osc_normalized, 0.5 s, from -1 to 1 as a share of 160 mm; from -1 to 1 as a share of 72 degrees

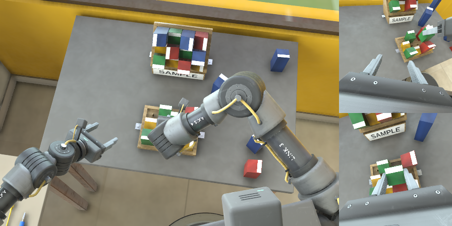R 509 32 126, 52 -19 -84, -36 -93 -1, 43. L 500 270 167, 45 -57 -69, -78 -62 0, 70. Base. Camera 60 156 1366, 36 -8 -93, -23 -97 0

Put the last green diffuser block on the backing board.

[-0.001, 0.003, -0.075, 0.000, 0.000, 0.000, 0.52, 0.000, 0.000, 0.000, 0.000, 0.000, 0.000, -0.28, 0.000, 0.000, 0.000]
